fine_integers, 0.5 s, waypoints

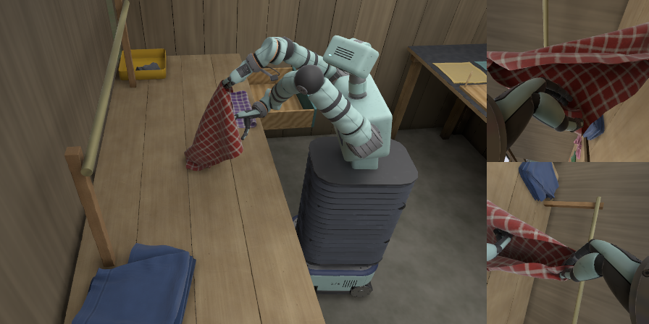R 572 86 1223, 52 -47 -71, 67 75 0, 0, tips 10 35 105, 18 39 104, 3 41 107. L 531 125 1038, 27 66 -70, -88 -13 -46, 37, tips 12 -13 105, 18 -63 105, 4 -63 105. Base. Camera 541 1262 1893, -3 -75 -66, -100 0 4
57153,8610,122343,8530,22327,-3494,0,1022,3478,10490,1766,3855,10422,296,4092,10706,53083,12504,103847,-19094,13808,2371,3711,1249,-1341,10474,1762,-6299,10531,362,-6325,10502,0,0,0

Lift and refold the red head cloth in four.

57149,8604,122354,8537,22322,-3493,0,1838,7367,8020,1452,1595,8966,512,2455,9690,53199,13456,103846,-19084,13805,2377,3358,1299,-1610,10437,1760,-6297,10486,341,-6284,10500,19,14,0
